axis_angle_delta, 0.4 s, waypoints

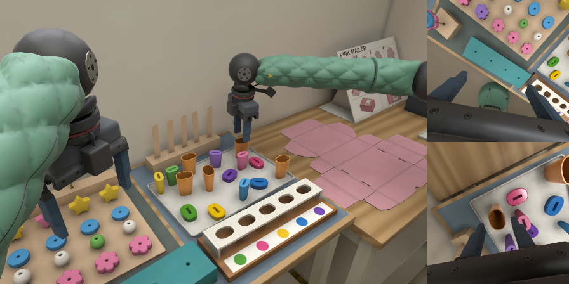R 898 -436 96, -1 0 -100, -83 56 1, 48. L 858 124 273, 0 0 -100, 0 -100 0, 110. Camera 519 323 601, 45 -71 -54, -85 -53 -1

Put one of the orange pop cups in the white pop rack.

right position: -0.2 -0.2 -2.3; rotation: 0.01 -0.65 -0.76 0.7
left position: 0.0 0.0 0.0; rotation: -0.81 -0.58 -0.03 0.1
